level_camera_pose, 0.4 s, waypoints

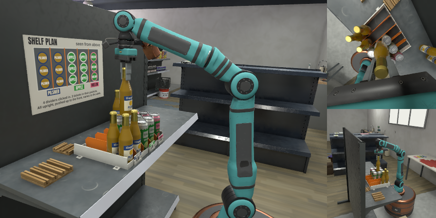R -160 125 957, 0 100 0, -64 0 77, 28. Base. Camera 460, 1 26 96, 100 -4 0
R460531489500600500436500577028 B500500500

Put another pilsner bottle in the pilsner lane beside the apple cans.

R458532472499600500435499576018
